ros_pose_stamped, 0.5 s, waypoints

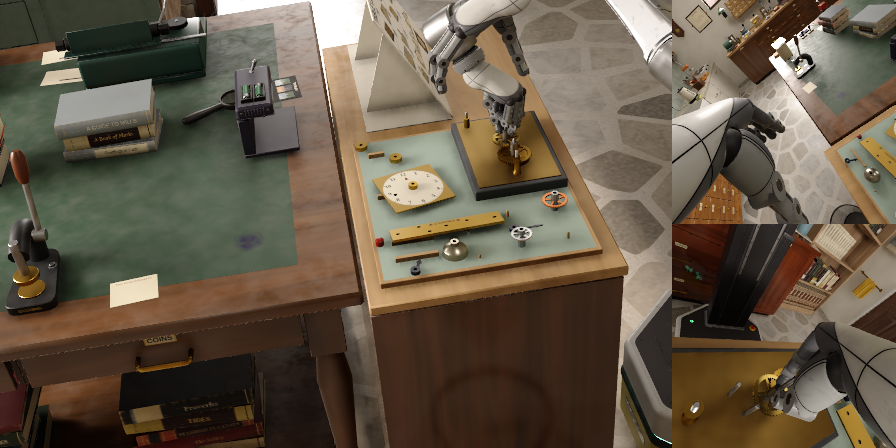R 522 -139 86, -1 1 -100, -77 64 2, 1, tips 16 38 134, 17 61 135, 7 49 68, -11 46 60. L 633 237 434, 0 0 -100, -100 0 0, 104, tips 9 10 133, 25 -112 135, 6 -113 135, -11 -113 131. Base. Camera 861 1533 1172, 1 -80 -60, -99 8 -13
right_pose: {position: {x: 0.5219, y: -0.1388, z: 0.0860}, orientation: {x: 0.426, y: -0.905, z: -0.006, w: 0.005}}
right_gripper: {position: 0.0012}
right_thumb: {thumb_x: 0.0164, thumb_y: 0.0376, thumb_z: 0.1339}
right_index: {index_x: 0.0172, index_y: 0.0612, index_z: 0.1354}
right_middle: {middle_x: 0.0073, middle_y: 0.0489, middle_z: 0.0678}
right_ring: {ring_x: -0.0113, ring_y: 0.0463, ring_z: 0.0603}
left_pose: {position: {x: 0.6333, y: 0.2373, z: 0.4344}, orientation: {x: 0.707, y: -0.707, z: -0.001, w: 0.001}}
left_gripper: {position: 0.1037}
left_thumb: {thumb_x: 0.0088, thumb_y: 0.0100, thumb_z: 0.1331}
left_index: {index_x: 0.0249, index_y: -0.1125, index_z: 0.1348}
left_middle: {middle_x: 0.0065, middle_y: -0.1126, middle_z: 0.1353}
left_ring: {ring_x: -0.0113, ring_y: -0.1133, ring_z: 0.1313}
base: {forward: 0.0000, left: 0.0000, turn_left: 0.000}

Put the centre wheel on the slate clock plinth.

right_pose: {position: {x: 0.5219, y: -0.1388, z: 0.0780}, orientation: {x: 0.427, y: -0.904, z: 0.000, w: -0.002}}
right_gripper: {position: 0.0000}
right_thumb: {thumb_x: 0.0154, thumb_y: 0.0441, thumb_z: 0.1324}
right_index: {index_x: 0.0182, index_y: 0.0549, index_z: 0.1334}
right_middle: {middle_x: 0.0073, middle_y: 0.0488, middle_z: 0.0676}
right_ring: {ring_x: -0.0113, ring_y: 0.0451, ring_z: 0.0615}
left_pose: {position: {x: 0.6335, y: 0.2374, z: 0.4345}, orientation: {x: 0.707, y: -0.708, z: -0.001, w: 0.001}}
